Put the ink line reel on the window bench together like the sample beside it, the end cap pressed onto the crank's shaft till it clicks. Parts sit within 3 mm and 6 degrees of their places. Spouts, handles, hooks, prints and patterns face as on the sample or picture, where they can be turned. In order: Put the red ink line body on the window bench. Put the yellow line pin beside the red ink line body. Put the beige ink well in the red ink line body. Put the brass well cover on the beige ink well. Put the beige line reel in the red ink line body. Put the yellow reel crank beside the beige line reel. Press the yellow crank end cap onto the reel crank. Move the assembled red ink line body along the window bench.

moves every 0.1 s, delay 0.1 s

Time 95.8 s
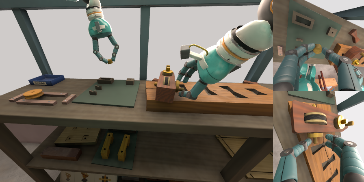C529 R537536322483577562524442578037t500472645i512526646m488526646e575526226 L470521361525597495596476513015t500516645i512483646m488484646e399464314 E533528

R501499504 L509498490509512490500
R501499504 L509499490509512490500
R501498504 L510499491509511490500
R501498504 L510499491509511490500
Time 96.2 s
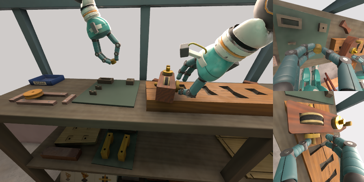C529 R538535324483577562524442578037t500472645i512526646m488526646e575525227 L475521356539592503592462491015t500516645i512483646m488484646e392462310 E533528

R501498503 L509498491509512490500
R501497502 L509498491509512490500
R501496502 L509499491509512491500
R500496502 L509499491509512491500
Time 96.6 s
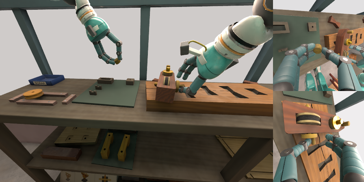C529 R538534325483577562524442578037t500472645i512526646m488526646e575524229 L479520353553585507582452469015t500516645i512483646m488484646e388460306 E533528

R500497501 L510499491509511490500e492493492
R500497500 L509499491509511490500
L509499491509512490500
R500498500 L510499491509512490500
